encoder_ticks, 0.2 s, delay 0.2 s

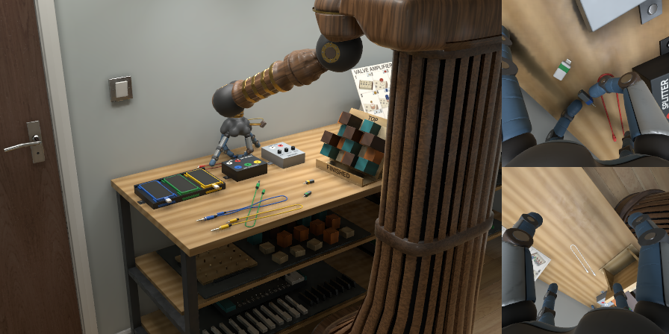R joints 100 83 -89 134 86 -96 -57, 411 -497 283, 0 0 -100, 0 100 0, 195, tips 0 -110 179, 109 0 179, 0 109 179, -109 0 179. L joints 25 61 -86 65 60 -83 59, 784 146 1, -1 4 -100, -95 -31 0, 25, tips 0 22 162, 146 0 157, 0 -22 163, -146 0 157. Torso joints 405. Base. Camera -1158 1356 938, 77 -51 -39, -55 -83 -1
3191,2989,1040,3572,3022,955,1401,195,0,-110,179,109,0,179,0,109,179,-109,0,179,2337,2738,1073,2787,2731,1100,2717,25,0,22,162,146,0,157,0,-22,163,-146,0,157,405,0,0,2048

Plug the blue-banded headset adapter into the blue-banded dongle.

3191,2989,1040,3571,3022,955,1401,195,0,-110,179,109,0,179,0,109,179,-109,0,179,2337,2737,1073,2785,2730,1102,2717,15,0,17,163,146,0,158,-1,-17,163,-147,0,157,405,0,0,2048
